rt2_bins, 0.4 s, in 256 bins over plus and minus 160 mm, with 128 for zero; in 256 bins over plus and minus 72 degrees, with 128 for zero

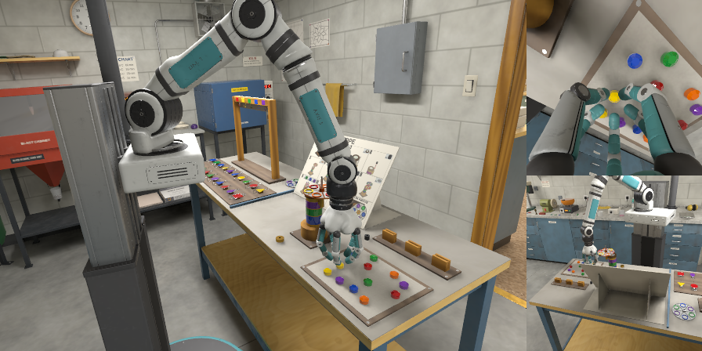R 493 -222 38, 0 0 -100, -7 -100 0, 33, tips 0 -25 147, 23 -8 146, 14 19 147, -14 20 146, -23 -8 147. Base. Camera 121 -896 535, 23 92 -32, 96 -26 -6

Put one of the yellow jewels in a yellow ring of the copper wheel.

0 127 128 113 128 128 128 217 128 133 128 125 130 128 126 125 128 130 125 128 132 130 128 128 128 128
